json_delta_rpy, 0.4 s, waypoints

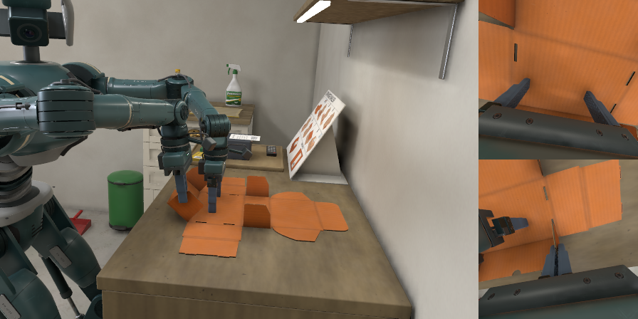R 448 -113 69, 14 1 -99, 2 -100 0, 3. L 511 15 15, 2 0 -100, 2 -100 0, 106. Base. Camera 641 -1056 449, -6 96 -28, 100 8 5

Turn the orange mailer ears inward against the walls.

{"right": {"position": {"x": 55.4, "y": -0.7, "z": -22.4}, "rotation": {"roll": -0.1, "pitch": -1.4, "yaw": -1.1}, "grip": 0.01}, "left": {"position": {"x": -2.9, "y": 1.6, "z": -13.0}, "rotation": {"roll": 0.6, "pitch": 0.8, "yaw": -1.1}, "grip": 0.97}, "base": {"forward": 0.1, "left": 0.2, "turn_left": 0.0}}
